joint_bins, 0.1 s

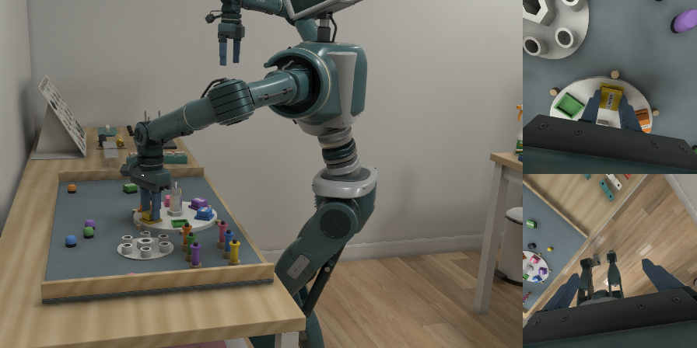R joints 138 42 -108 106 -53 96 -120, 378 -174 389, 0 0 -100, 0 -100 0, 110. L joints 87 83 -110 110 -99 68 -87, 357 420 45, 0 0 -100, 90 -43 0, 31. Torso joints 401. Base. Camera -329 1688 557, 29 -92 -27, -95 -31 4

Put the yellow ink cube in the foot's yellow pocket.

128 128 128 128 128 128 128 255 128 128 128 128 128 128 128 50 128 128 128 128
